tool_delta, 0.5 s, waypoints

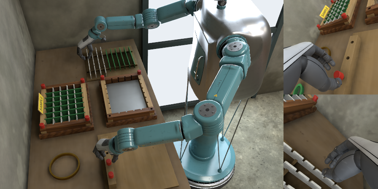R -327 994 1368, 0 100 0, -97 0 -23, 12, tips 15 33 124, 21 60 125, 4 60 125. L -137 972 660, 0 100 0, 89 0 -45, 33, tips 15 -23 124, 22 -71 126, 4 -71 125. Base. Camera 1065, 0 69 73, 100 0 0

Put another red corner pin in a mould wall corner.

R500500500500500500501t500499500i500500500m500500500 L500500522500499500500t500501500i500500500m500500500 B500500500
